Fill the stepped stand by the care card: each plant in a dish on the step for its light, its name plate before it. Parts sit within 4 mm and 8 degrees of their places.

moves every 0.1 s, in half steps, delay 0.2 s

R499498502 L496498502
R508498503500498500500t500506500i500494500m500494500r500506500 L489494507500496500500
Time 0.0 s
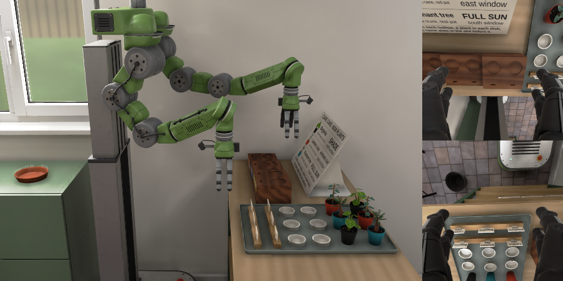C518 R511652606500600500502500600126t518426647i518574647m482574647r482426647e442615629 L581628679500600500498500400126t518574647i518426647m482426647r482574647e510586704

R522500507500494500500t500512500i500489500m500489500r500511500 L479488514500490500500
R540506514498488499500t500511500i500489500m500489500r500511500 L461488527500484500500
R558512520498484499500t500509499i500490499m500490499r500511499 L439492539500476500500
R575520524500482500500t500506500i500489500m500489500r500511500 L419502548500468500500
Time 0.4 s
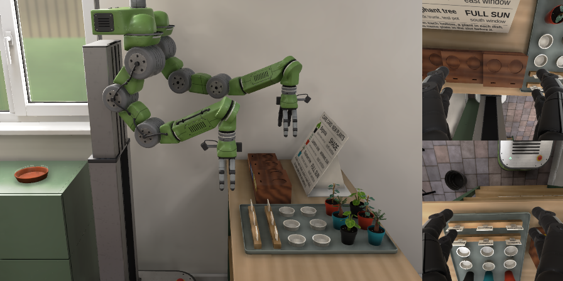C518 R516652607500600500498500600111t518437647i518564647m482564647r482436647e446615628 L577627681500600500504500400126t518574647i518426647m482426647r482574647e507588706

R589526526501478498500t500505500i500489500m500489500r500511500 L405510553500464503500
R596532530500476497500t500506500i500488500m500488500r500512500 L399522550500462503500
R598534531500476497500t500507500i500489500m500489500r500511500 L399532545500460503500
R598534531500478497500t500508500i500489500m500489500r500511500 L399542540502460504500
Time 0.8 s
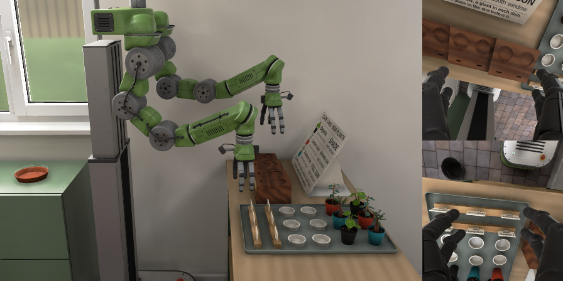C518 R531657611499600500485500599093t518443647i518552647m482552647r482448647e457617626 L562628690501600499525499403126t518574647i518426647m482426647r482574647e495593712

R597536528501478496500t500508500i500495500m500495500r500505500 L402548537502460504500
R596540530501478496500t500508500i500495500m500495500r500505500e546502500 L403554539502460504500e397508534
R591542531500478497500t500509500i500496500m500496500r500503500 L405556540500460503500
R579542532500480497500t500501500i500494499m500494499r500506499 L407552541500460503500
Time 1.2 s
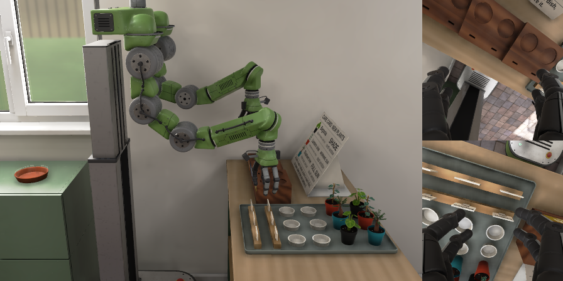C518 R554666617499600500467500594072t518454647i518542647m482542647r482459647e479617626 L539638700501600500554499416126t518574647i518426647m482426647r482574647e469602721

R566544532500482497500t500512499i500478496m500478496r500522496 L407550544500460503500
R551542525501486496500t500503500i500499500m500499500r500501500 L415548543500464503500
R538536520501488496500t500511499i500491499m500491499r500509499 L423542539500468503500e423520521
R523530510501492496500t500498501i500511502m500511502r500489502 L437534535502472501500e435510515
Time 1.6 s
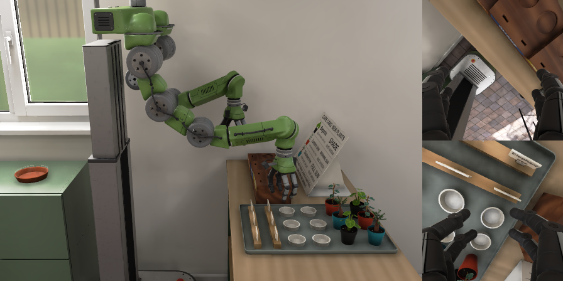C518 R569675623499600500455500589048t518464646i518528645m482528645r482472645e492613627 L521648708501600499575499434126t518574647i518426647m482426647r482574647e449608727

R511522506500496497500t500497500 L448526528502478501500
R503512502 L465518518502484501500
L479514511500490503500
L488510506
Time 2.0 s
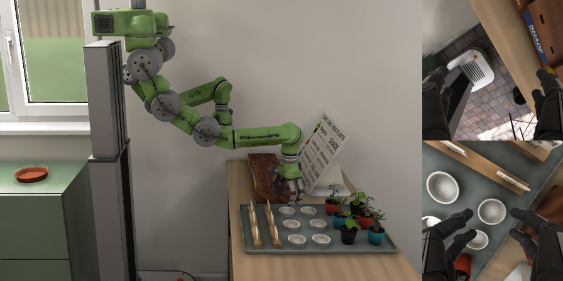C518 R572680625500600500452500588059t518462647i518537647m482537647r482463647e495613628 L511654714501600500585499447126t518574647i518426647m482426647r482574647e437610730

L495502503500498500500
hold
L497500500
hold
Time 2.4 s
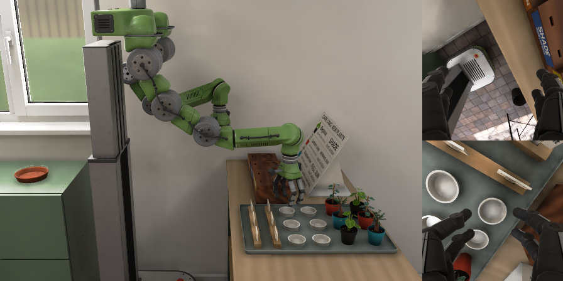C518 R572680625500600500452500588061t518461646i518538647m482538647r482462647e495613628 L510655715500600500586500449126t518574647i518426647m482426647r482574647e436611730

hold
hold
R497496500 L497498500
hold
hold
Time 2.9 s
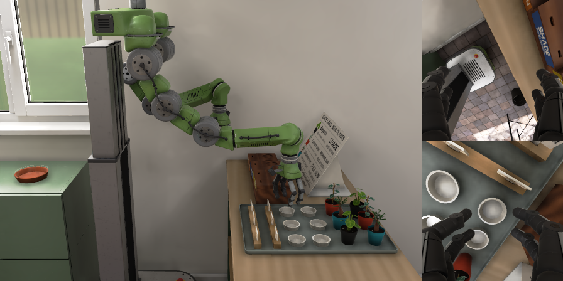C518 R572680625500600500452500588061t518461646i518538647m482538647r482462647e495614628 L509655715500600500586500449126t518574647i518426647m482426647r482574647e436611730

R497502500500498500500
R498516499
R498534499e507480498 Le503502500
R498548499
